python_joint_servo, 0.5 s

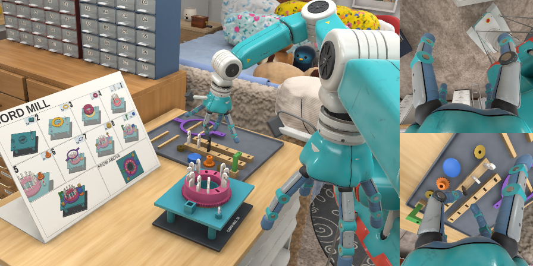R joints 55 112 -72 114 -88 59 -31, 353 -558 827, 13 -10 -99, -63 -78 0, 26, tips 0 -20 123, 92 0 112, 0 20 123, -90 0 114. L joints 107 62 -58 126 -57 98 2, 304 160 1045, 0 0 -100, 0 -100 0, 126, tips 0 73 123, 73 0 123, 0 -73 123, -73 0 123. Torso joints 338. Base. Camera 520 581 1380, -10 -89 -44, -99 9 5
right.servo_j([0.960, 1.954, -1.261, 1.996, -1.527, 1.026, -0.548])
right.gripper.move(0.026)
right.move_thumb(0.000, -0.020, 0.123)
right.move_index(0.092, 0.000, 0.112)
right.move_middle(0.000, 0.020, 0.123)
right.move_ring(-0.090, 0.000, 0.114)
left.servo_j([1.863, 1.081, -1.019, 2.193, -0.993, 1.718, 0.042])
left.gripper.move(0.126)
left.move_thumb(0.000, 0.073, 0.123)
left.move_index(0.073, 0.000, 0.123)
left.move_middle(0.000, -0.073, 0.123)
left.move_ring(-0.073, 0.000, 0.123)
torso.move(0.338)
base.move(0.000, 0.000, 0.000)

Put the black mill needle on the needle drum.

right.servo_j([0.950, 1.942, -1.268, 1.995, -1.545, 1.012, -0.541])
right.move_index(0.096, 0.000, 0.109)
right.move_ring(-0.094, 0.000, 0.110)
